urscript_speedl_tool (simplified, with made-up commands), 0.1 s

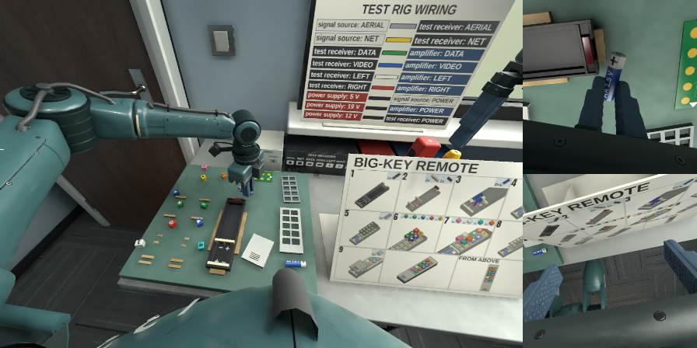R 346 150 228, -1 100 1, 99 1 -12, 110. L -39 423 381, 0 100 0, 44 0 90, 13. Base. Camera 496, 0 68 73, 100 0 0

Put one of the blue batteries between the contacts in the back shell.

right: speedl(in_tool([0.000, 0.000, 0.000, 0.00, 0.00, 0.00]), a=5)
right: rq_move(0)
left: speedl(in_tool([-0.079, -0.229, -0.049, -0.01, 0.01, 1.49]), a=5)
left: rq_move(235)
set_base([0.000, 0.000, 0.00])
